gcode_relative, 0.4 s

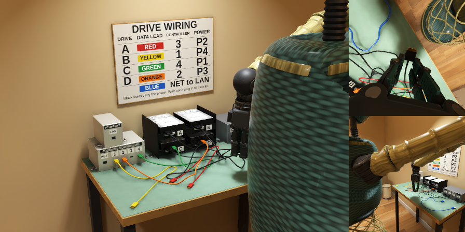R 488 -141 92, 6 4 -100, -53 85 0, 23. Base. Camera -493 692 619, 82 -49 -30, -52 -85 -3

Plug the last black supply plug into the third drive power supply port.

G91 G1 X21.5 Y-32.7 Z48.1 A0.4 B0.1 C-28.3 S12.9
